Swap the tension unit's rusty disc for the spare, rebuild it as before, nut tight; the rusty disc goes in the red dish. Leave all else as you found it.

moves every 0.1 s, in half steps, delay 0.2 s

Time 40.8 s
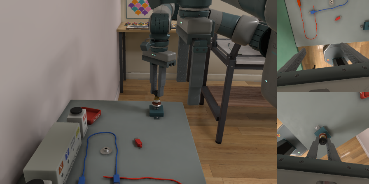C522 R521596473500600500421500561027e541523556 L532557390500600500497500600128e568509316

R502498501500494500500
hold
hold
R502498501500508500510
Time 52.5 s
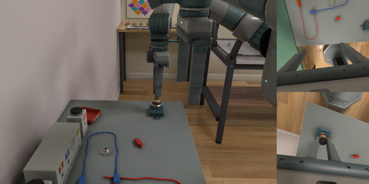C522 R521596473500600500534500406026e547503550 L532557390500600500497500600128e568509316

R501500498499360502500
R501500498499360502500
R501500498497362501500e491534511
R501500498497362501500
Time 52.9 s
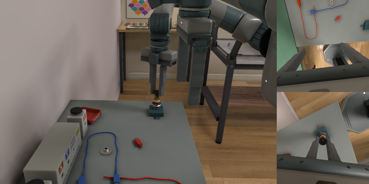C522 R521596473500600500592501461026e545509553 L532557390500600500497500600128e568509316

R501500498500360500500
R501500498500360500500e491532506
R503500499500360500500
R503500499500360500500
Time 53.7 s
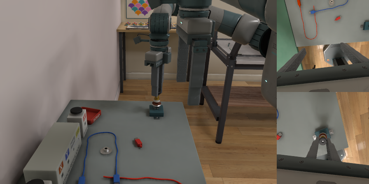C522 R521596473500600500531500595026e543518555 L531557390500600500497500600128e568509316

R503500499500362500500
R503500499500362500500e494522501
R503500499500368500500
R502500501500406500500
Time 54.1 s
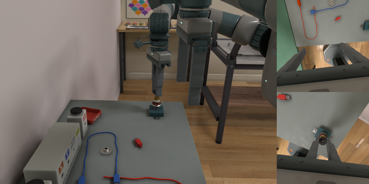C522 R521596473500600500452500588026e542522556 L532557390500600500497500600128e568509316

R502500501500450500500
hold
hold
hold
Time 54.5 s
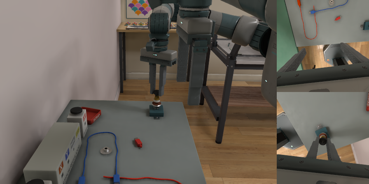C522 R521596473500600500415500552026e541525556 L532557390500600500497500600128e568509316

R502500501500546500510e501490498
R502500501500592500500
R503500499500628500500
R504498501500638500500e504482498
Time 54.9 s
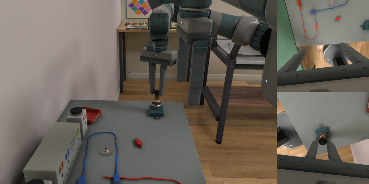C522 R521596473500600500421500562036e541523556 L531557390500600500497500600128e568509316

R503498499500640500500
R502496501500640500500e507474497
R502498501500640500500
R502496501500638500500
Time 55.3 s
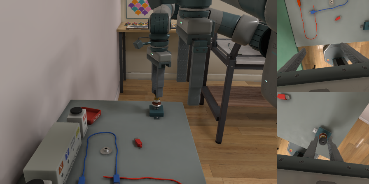C522 R521596473500600500490500600036e542520555 L532557390500600500497500600128e568509316

R502498501498638499500e505476496
R502498501498638499500
R502498501500640500500
R502498501500640500500e505474492
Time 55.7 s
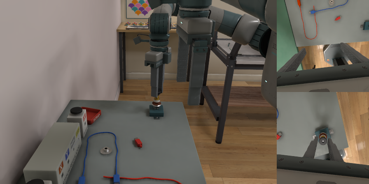C522 R521596473500600500566500575036e543515555 L532557390500600500497500600128e568509316

R502498501500640500500
R502498501500640500500
R503498499500640500500e508468488
R503498499500640500500
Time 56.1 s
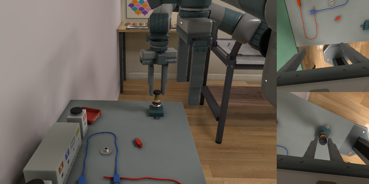C522 R521596473500600500600500502036e545510553 L532557390500600500497500600128e568509316

R502498501500638500500
R502498501500638500500
R502498501499638502500e510466485
R502498501500640500500
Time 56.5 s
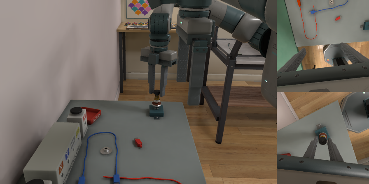C522 R521596473500600500569500428036e546505551 L532557390500600500497500600128e568509316

R502496501500640500500
R502496501500640500500e510464478
R502498501500640500500
R502498501500640500500
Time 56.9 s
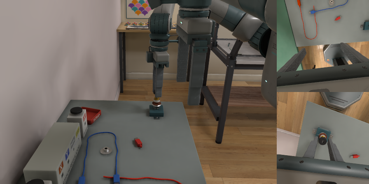C522 R521596473500600500493500400036e548499549 L532557390500600500497500600128e568509316

R502498501500638500500e511458472
R502498501500638500500
R502498501500638500500
R504498501500632500500
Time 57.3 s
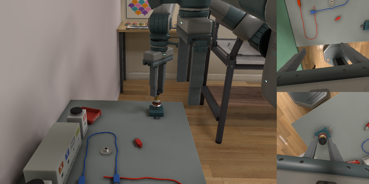C522 R521596473500600500422500437036e550491544 L532557390500600500497500600128e568509316

R502498501500594500500
R502498501500550500500
hold
hold
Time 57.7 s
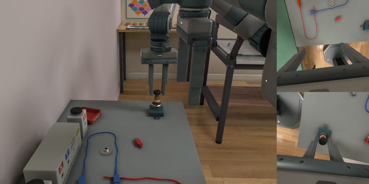C522 R521596473500600500400500501036e553485540 L532557390500600500497500600128e568509316

hold
R502498501500454500480e493516510
R503498499500408500500
R502498501500372500500
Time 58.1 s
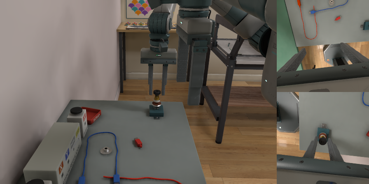C522 R521596473500600500400500504036e553486540 L531557390500600500497500600128e568509316

R502498501500362500500
R502498501500360500500e480548530
R502498501500360500500
R502498501500360500500
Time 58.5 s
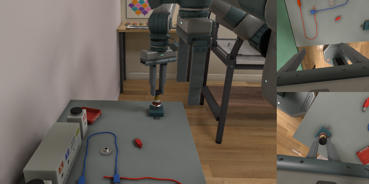C522 R521596473500600500422500438026e550493545 L531557390500600500497500600128e568509316

R502498501498360499500e484544521
R502500501500360500500
R500500500500362500500
R500500500500362500500
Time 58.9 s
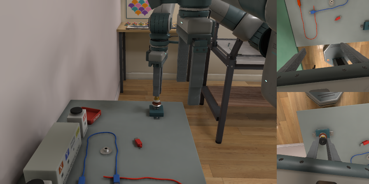C522 R521596473500600500493500400026e547500549 L532557390500600500497500600128e568509316

R500500500500362500500e488538511
R500500500500360500500
R500500500500360500500
R500500500500360500500e489536510
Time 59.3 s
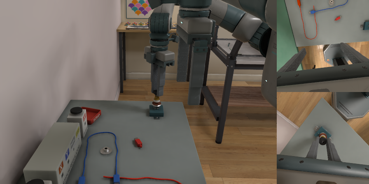C522 R521596473500600500568500427026e546507552 L532557390500600500497500600128e568509316

R501500498500360500500
R503500499500360500500e491528503
R503500499500360500500
R503500499500362500500
